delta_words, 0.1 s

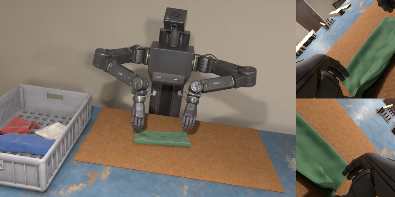R 34 741 1312, -2 97 24, 9 24 -97, 41, tips 13 12 104, 17 66 106, 3 65 105, -10 66 102, -23 68 92. L 266 741 1339, -1 100 -3, 25 3 97, 40, tips 13 -13 104, 18 -65 105, 4 -66 106, -10 -66 102, -23 -67 92. Base. Camera 807, 4 41 91, 99 -10 0

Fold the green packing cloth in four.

R down 5 tipaway 0 open 1t500499500i500500500m500500500r500499500l500499500 L down 6 near 1 tipaway 1 ccw 1 open 1t500501500i500499501m500500500l500500500
